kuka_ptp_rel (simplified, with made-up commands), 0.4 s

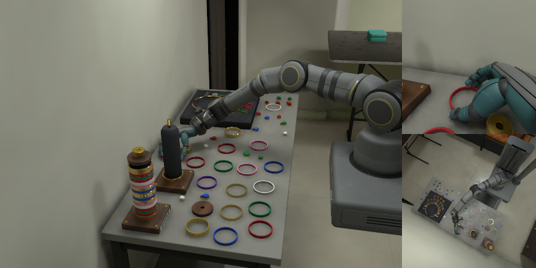R joints 35 82 18 49 61 47 -59, 656 -97 15, 12 74 -67, 99 -7 10, 52, tips 13 7 105, 18 69 106, 3 75 105. Torso joints 538. Base. Camera 262 980 709, 23 -85 -48, -97 -24 -4

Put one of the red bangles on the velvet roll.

PTP_REL {A1 -2.22, A2 -8.15, A3 -4.09, A4 1.00, A5 -1.45, A6 8.09, A7 5.73}
GRIP(37.7)
